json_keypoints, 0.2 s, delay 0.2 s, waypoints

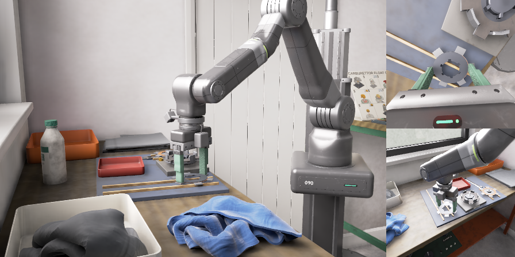R 516 -379 32, 0 0 -100, -89 45 0, 80. Camera 1455 -118 312, -95 -26 -16, -26 97 -1
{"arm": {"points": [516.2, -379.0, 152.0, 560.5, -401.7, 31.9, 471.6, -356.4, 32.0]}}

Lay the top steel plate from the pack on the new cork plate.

{"arm": {"points": [515.9, -378.6, 152.4, 568.9, -405.6, 32.4, 462.6, -351.4, 32.5]}}
